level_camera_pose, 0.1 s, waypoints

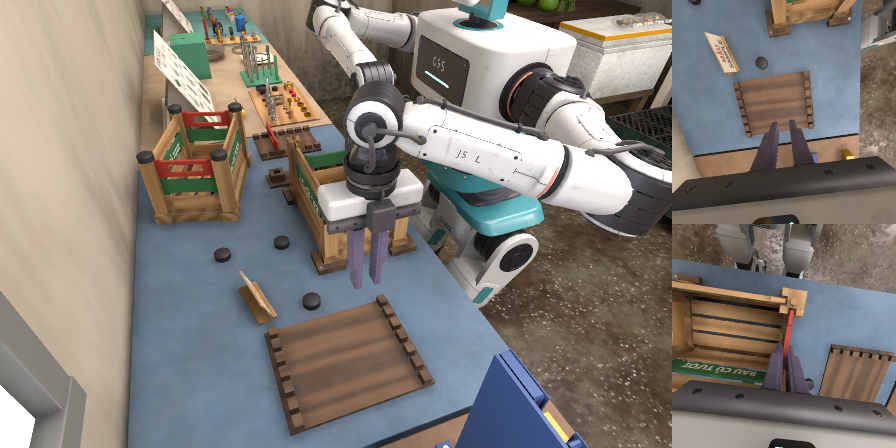R 62 516 702, 0 100 0, 33 0 -94, 6. L 42 452 425, 0 100 -1, 94 0 33, 20. Base. Camera 667, 0 64 77, 100 1 0
R515629426500600500533500406006 L511613356500600499594500533020 B500500500

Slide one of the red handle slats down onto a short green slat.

R515629426500600500533500406020 L510613356501600499594499533020
